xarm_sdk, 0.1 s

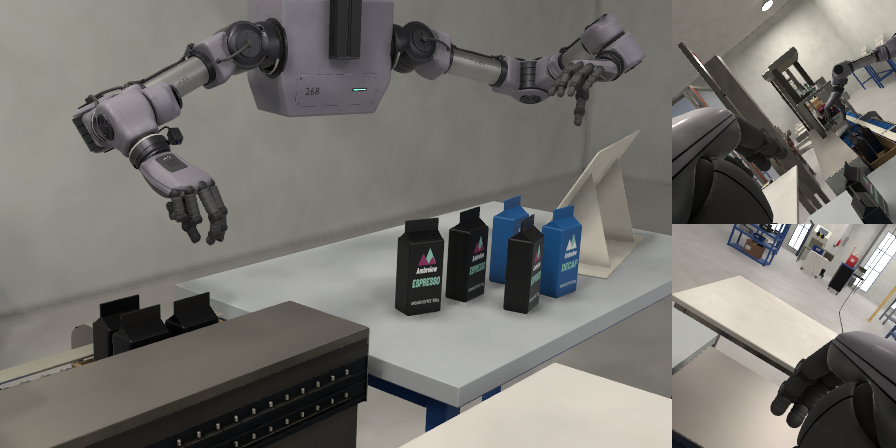R 537 -518 997, 14 20 -97, 94 28 19, 32, tips 15 24 124, 23 71 125, 5 70 125, -11 40 66, -27 37 59. L 451 330 1153, 15 -55 -82, -21 79 -57, 96, tips 15 12 123, 26 -106 124, 5 -106 125, -16 -106 122, -40 -102 103. Base. Camera 1784 -1059 1354, -82 51 -24, 52 85 3
right.set_servo_cartesian([536.5, -517.9, 997.0, 168.7, -8.2, 108.3])
right.set_gripper_position(281)
right.move_thumb(15.1, 23.6, 123.8)
right.move_index(22.6, 70.6, 125.3)
right.move_middle(5.0, 69.9, 124.7)
right.move_ring(-11.3, 39.9, 65.9)
right.move_little(-27.0, 37.2, 59.3)
left.set_servo_cartesian([451.3, 330.4, 1153.2, -145.2, 0.2, -165.2])
left.set_gripper_position(850)
left.move_thumb(15.4, 12.4, 123.0)
left.move_index(25.9, -105.5, 124.4)
left.move_middle(5.0, -106.5, 125.0)
left.move_ring(-16.1, -106.3, 121.9)
left.move_little(-39.7, -102.0, 103.2)
base.move(0.0, 0.0, 0.0)

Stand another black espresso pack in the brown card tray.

right.set_servo_cartesian([564.7, -471.7, 1010.0, 168.3, -8.6, 103.4])
right.set_gripper_position(282)
right.move_thumb(15.2, 23.4, 123.9)
right.move_index(22.9, 70.7, 125.3)
right.move_middle(5.0, 70.0, 124.7)
right.move_ring(-11.4, 39.9, 66.0)
right.move_little(-27.4, 37.2, 58.7)
left.set_servo_cartesian([451.3, 331.6, 1153.6, -145.4, 0.3, -165.2])
left.move_thumb(15.5, 12.4, 123.1)
left.move_index(26.2, -105.1, 124.8)
left.move_middle(5.0, -105.8, 125.2)
left.move_ring(-16.3, -106.8, 121.8)
left.move_little(-39.8, -102.0, 103.3)
